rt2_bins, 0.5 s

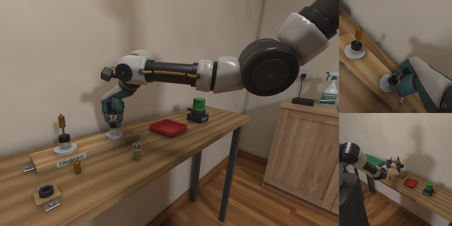R 573 -460 870, 0 0 -100, 89 -46 0, 10, tips 12 29 125, 17 65 125, 6 44 70, -10 41 62, -22 41 56. Base. Camera 358 55 1068, 5 -96 -28, -100 -6 4

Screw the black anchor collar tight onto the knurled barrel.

0 128 128 128 128 128 128 206 121 115 131 130 141 131 128 128 128 128 128 128 128 128 128 128 128 128
